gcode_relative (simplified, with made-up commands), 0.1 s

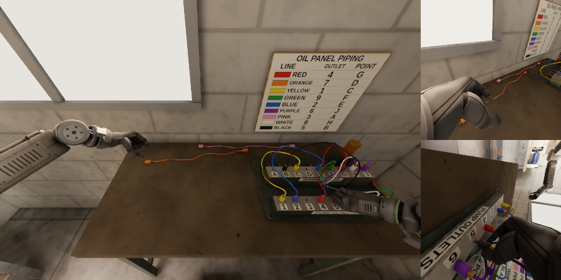R 396 -440 74, 77 -11 -63, 5 99 -11, 4, tips 14 28 105, 13 53 105, 6 37 56, -9 35 50, -18 34 46. L 509 234 178, -20 -61 -77, -97 23 7, 16, tips 13 -19 104, 13 -60 105, 5 -36 62, -8 -34 56, -18 -33 50. Base. Head 0 42. Camera 136 0 571, 74 0 -67, 0 -100 0

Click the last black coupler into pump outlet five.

T1 G91 G1 X0.2 Y-0.3 Z-1.7 A-0.1 B0.2 C0.0 S0.0
T2 G91 G1 X0.0 Y0.0 Z0.0 A0.0 B0.0 C0.0 S16.1
